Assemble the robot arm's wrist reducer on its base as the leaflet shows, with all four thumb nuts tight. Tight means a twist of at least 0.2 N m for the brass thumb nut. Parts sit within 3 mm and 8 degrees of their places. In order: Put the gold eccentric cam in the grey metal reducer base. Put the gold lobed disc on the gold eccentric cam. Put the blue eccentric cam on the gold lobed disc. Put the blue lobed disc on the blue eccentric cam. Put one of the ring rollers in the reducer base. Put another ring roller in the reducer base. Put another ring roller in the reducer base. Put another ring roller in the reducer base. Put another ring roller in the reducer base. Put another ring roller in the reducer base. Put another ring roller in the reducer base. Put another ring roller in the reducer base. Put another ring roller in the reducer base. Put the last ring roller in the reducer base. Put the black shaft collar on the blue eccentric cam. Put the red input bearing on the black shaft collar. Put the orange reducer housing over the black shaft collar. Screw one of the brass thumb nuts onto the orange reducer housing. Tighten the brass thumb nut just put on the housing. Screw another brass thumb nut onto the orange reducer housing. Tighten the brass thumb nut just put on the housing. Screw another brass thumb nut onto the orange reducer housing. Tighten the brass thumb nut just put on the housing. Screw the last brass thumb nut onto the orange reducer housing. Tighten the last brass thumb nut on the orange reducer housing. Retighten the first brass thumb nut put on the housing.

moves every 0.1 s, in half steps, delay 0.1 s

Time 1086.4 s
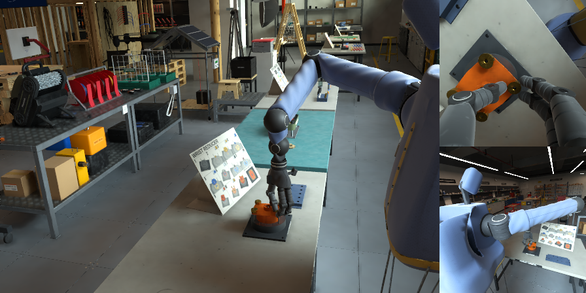C519 R549689600500600499548500412022t500477676i515522678m485522677e601562685

R500490496500412500500e504488500
R502492495500406500500m500501501e505492502
R501492493500404500500t500499501e503494501
R502496495500406500500e502498499
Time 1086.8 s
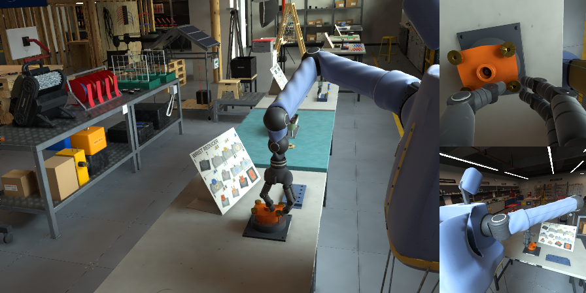C519 R549687600500600499588500452025t500476676i515524678m485524678e600559684

R502496495500406500500
R503498496501406502500
R504498496501406502500e505496502
R504496496500406500500
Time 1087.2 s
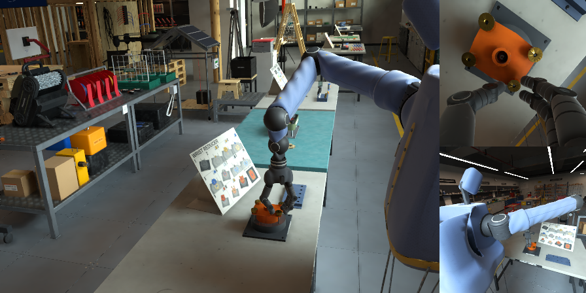C519 R549687599500600499596500528027t500475677i515524678m485524678e600559684

R504496496502406499500
R504498496500406500500e505496502
R504500496500406500500
R503500496500406500500
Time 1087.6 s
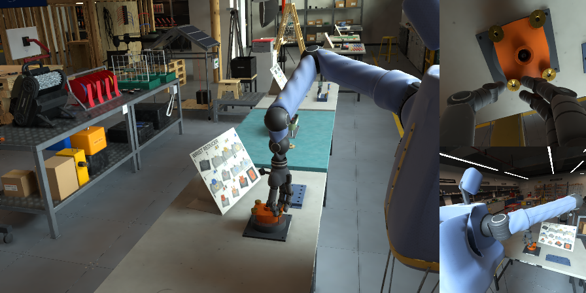C519 R550687599500600499554500584027t500475677i515524678m485524678e599557683

R504504498500408500500e503500501
R504506498500416500500
R504504498501432502500t500505500i500497501m500495500
R504502498501460502500t500506500i500496501m500494500
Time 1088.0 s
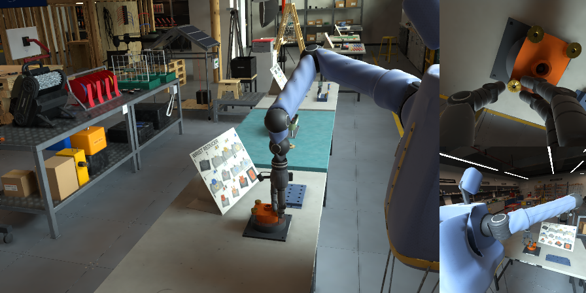C519 R550688599500600499499501600027t500475677i515524678m485524678e599556683

R502498499500484500500t500506499i500496500
R501498497t500506500i500499500m500494500
Rt500501500m500494500
Rm500494500
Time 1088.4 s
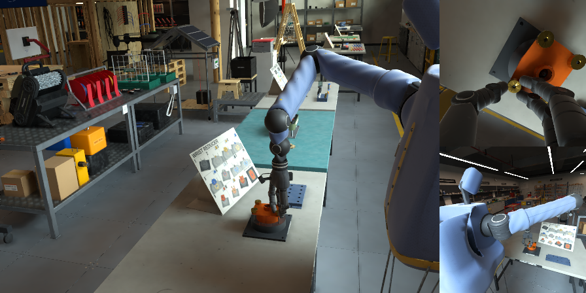C519 R550689599500600499481501598017t500480677i515522679m485517679e599557683

Rt500506497i500494498m500496498
R501498497500502500500t500517493i500486495m500489495
R501498497500518500500t500525488i500480492m500483491
R500496496500538500500t500524489i500481493m500483492e506500504
R500496496501546502500
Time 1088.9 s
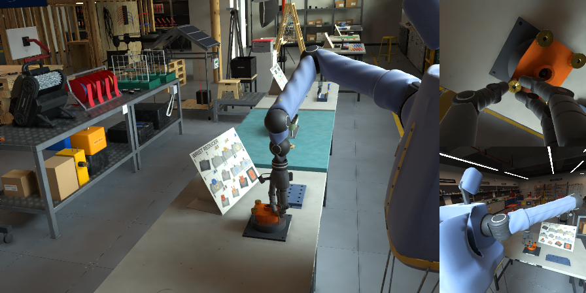C519 R550689599500600499483501598014t500481676i515520678m485515678e599557683

R499496498501544502500t500525488i500478492m500485494
R497496499500530500500t500526487i500477490m500489495
Rm500492497
hold
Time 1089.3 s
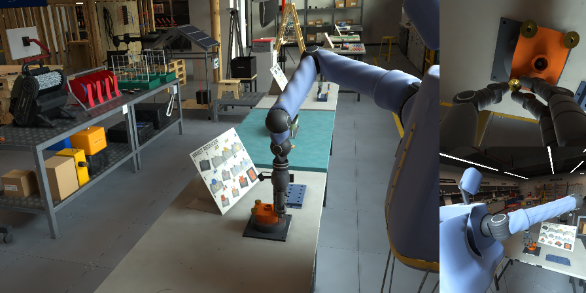C519 R551689598500600500513500599009t500483676i515521678m485507675e599557683

hold
Rt500513495i500488496m500496499
Rt500499500i500499500m500499500
Rt500499500i500501500m500501500
Rt500498500i500503500m500503500
Rt500498500i500504500m500504500
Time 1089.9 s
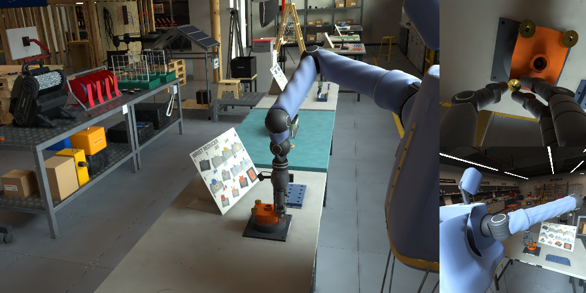C519 R551689598500600499515500599012t500480677i515522678m485508675e599557683

Rt500496500i500505500m500511501
Rt500496500i500502500m500514502
Rt500496500i500499500m500515503
Rt500498500
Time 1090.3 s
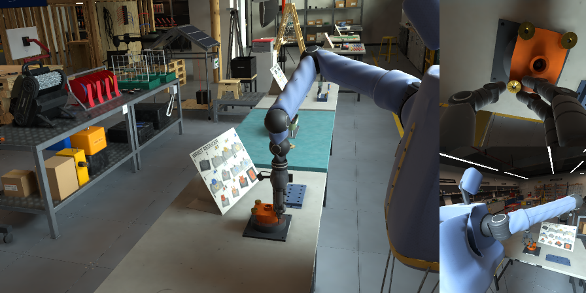C519 R550689599500600499515501599025t500476677i515526678m485520677e599557683

Rm500503501
Rm500499500
Rm500498500
Rm500498500
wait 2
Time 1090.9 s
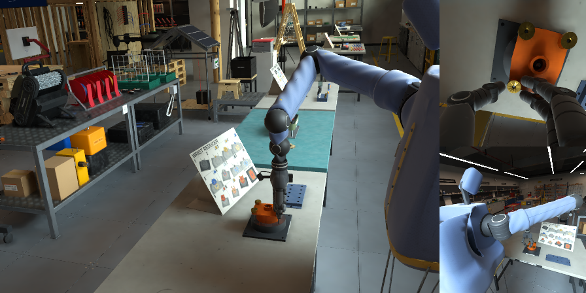C519 R550689599500600499515501599027t500474677i515524678m485524678e599557683

R499494498500478500500
R497492499502458499500
R499496498502450499500e500492500
R501500497500452500500t500505500i500495500m500496500
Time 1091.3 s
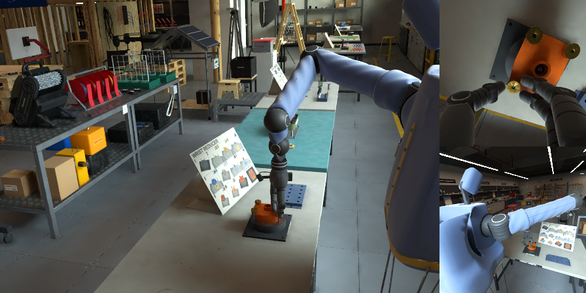C519 R550688599500600500495500600027t500474677i515524678m485524678e599557683

R501500497500468500500i500494500m500495500
R501500497500486500500t500505500i500494500m500495500
R501498497i500494500m500495500
Rt500500499i500494500m500495500
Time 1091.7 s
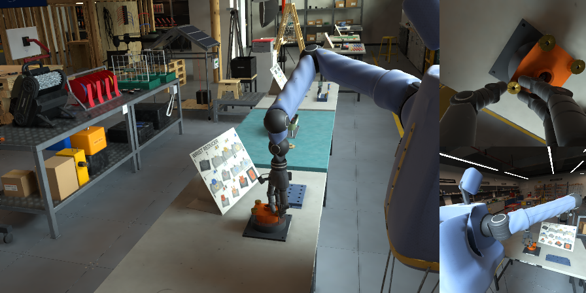C519 R550689599500600500475500597018t500479677i515519678m485519678e598556682

Ri500499500m500495500
Rt500507498i500496498m500496499
R503498496500502500500t500517494i500489495m500490496
R503498496500514500500t500526489i500481492m500483492
R501496497500530500500t500527487i500479491m500481491
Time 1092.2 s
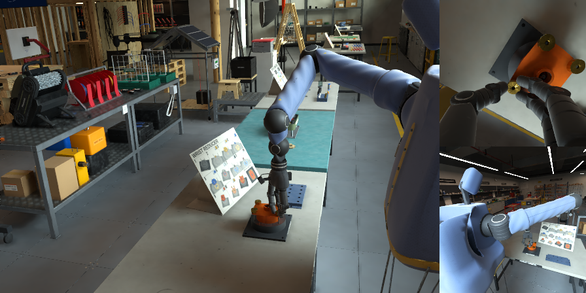C519 R550689599500600500477500597013t500480676i515516678m485516678e598556682

R501496497500538500500m500480491
R501496497500536500500e506500504
R501496497501522502500
R501496497501510502500
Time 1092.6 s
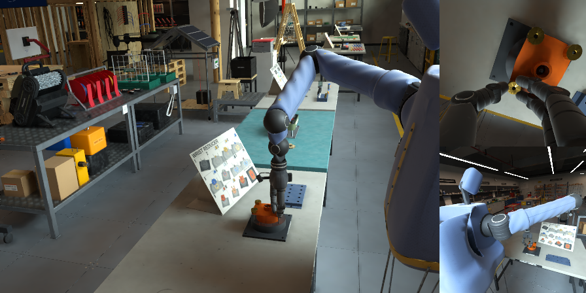C519 R550689599500600500501500600012t500481676i515515678m485517678e598557683

R501496497500504500500
hold
R502496499500504500500
R502496499500514500500
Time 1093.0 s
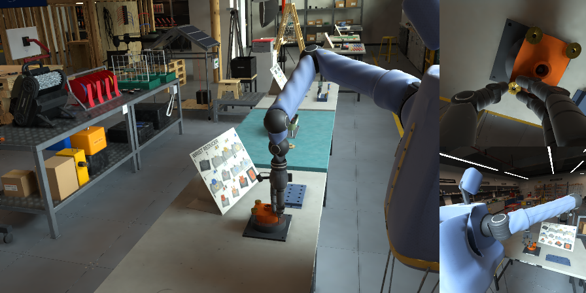C519 R549689599500600500502500600013t500481676i515515678m485517678e598556682

R501496497500524500500
R501496497500520500500
Rt500526488i500482492m500477490
R504496498
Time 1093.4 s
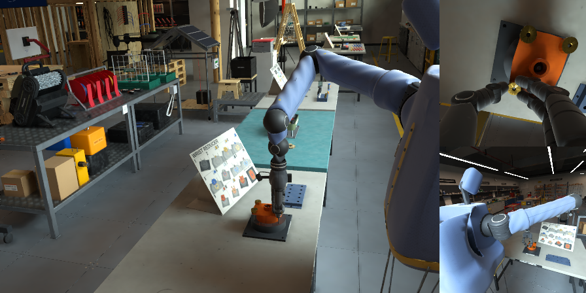C519 R549689599500600500513500599013t500481676i515513677m485519678e598557683

hold
Rt500520492i500488495m500482493
Rt500507498i500496499m500494498
Rt500499500i500501500m500501500
Rt500498500i500502500m500502500
Rt500497500i500503500m500503500
Rt500497500i500504500m500504500
Rt500496500i500509500
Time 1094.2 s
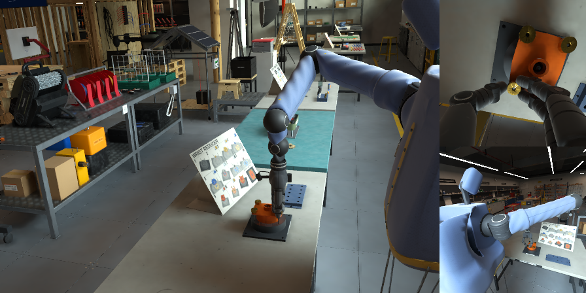C519 R549689599500600499513501599018t500478677i515515678m485521679e598557683

Rt500498500i500509500
Ri500508500
Ri500502500m500500499
Ri500499500
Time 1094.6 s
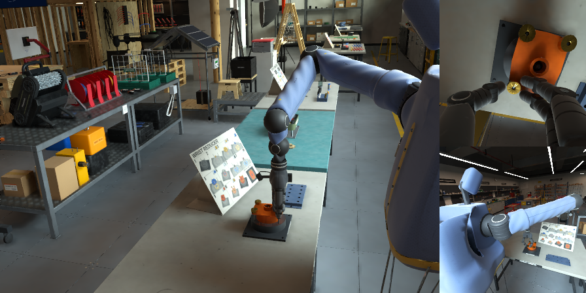C519 R550689599500600499514501599028t500475677i515525678m485524679e599557683

hold
hold
R503498496502484499500
R504498498502472499500t500505500i500496500m500496500
R501496497500476500500t500506500i500495500
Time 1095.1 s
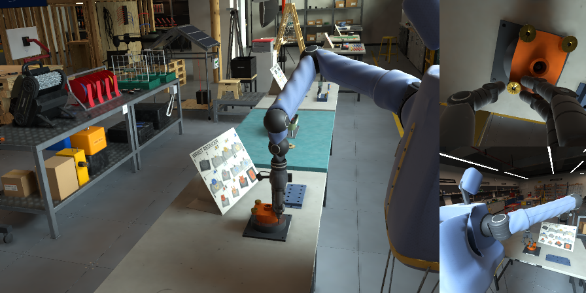C519 R550689599500600500509500600027t500474677i515524678m485524678e598557683

R501496497500488500500t500506500i500495500m500496500
Rt500501500i500495500m500496500
Ri500495500m500496500
Ri500500499m500496500
